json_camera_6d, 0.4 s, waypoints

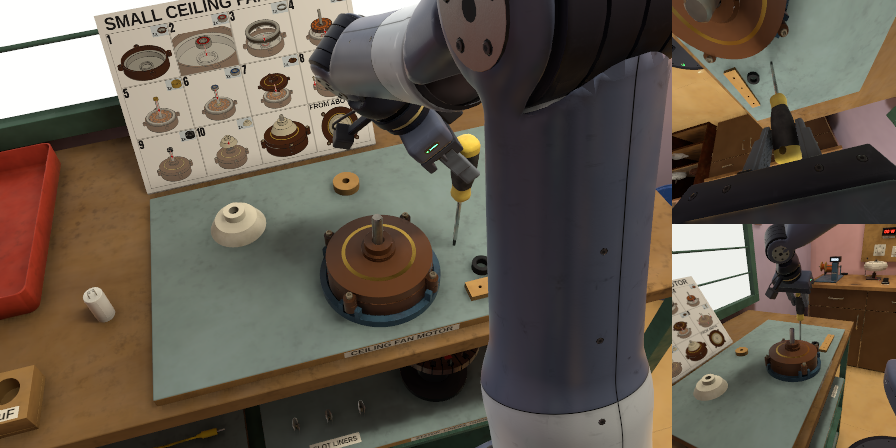R 160 -80 721, 65 40 65, -23 -71 67, 34. Base. Camera 674, -8 -68 -73
{"arm": {"position": [0.160, -0.080, 0.721], "rotation": [-0.727, 0.583, 0.364, -0.232, -0.707, 0.668], "gripper": 0.034}, "base": [0.000, 0.000, 0.000]}

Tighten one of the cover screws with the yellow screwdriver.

{"arm": {"position": [0.160, -0.076, 0.723], "rotation": [-0.884, 0.443, 0.150, -0.238, -0.702, 0.671], "gripper": 0.032}, "base": [0.000, 0.000, 0.000]}
